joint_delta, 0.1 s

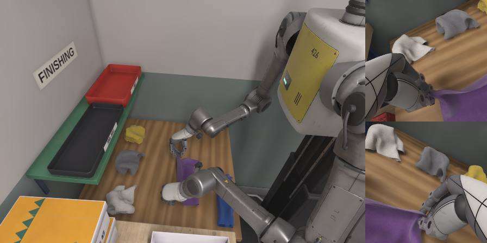R joints -1 15 -41 103 -4 -63 51, 473 -89 73, -10 21 -97, 99 -1 -10, 0, tips 18 45 132, 24 60 134, 6 60 134, -11 56 131. L joints 1 24 -43 105 0 -60 55, 473 134 72, -10 -20 -97, -99 -1 10, 0, tips 18 -46 135, 27 -54 136, 6 -50 135, -11 -52 131. Torso joints 937. Base. Camera 437 574 885, 3 -75 -66, -100 -8 4

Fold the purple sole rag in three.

R481502498545478478503500t500510496i499492497m501498499r500501500 L481507504549487477504500t502481492i496512495m500504498 B500500500
